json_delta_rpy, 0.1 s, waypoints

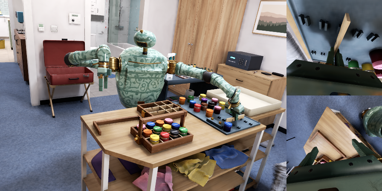R 471 -330 184, 20 1 -98, -93 31 -19, 110. L 614 534 31, -13 42 -90, -95 -31 0, 4. Base. Camera 1723 -439 617, -90 26 -35, 24 97 10

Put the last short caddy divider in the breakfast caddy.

{"right": {"position": {"x": 0.0, "y": 0.1, "z": 0.1}, "rotation": {"roll": 0.0, "pitch": 0.1, "yaw": 0.0}}, "left": {"position": {"x": -2.8, "y": -9.2, "z": 63.5}, "rotation": {"roll": -0.2, "pitch": 0.1, "yaw": -0.3}, "grip": 0.00}}
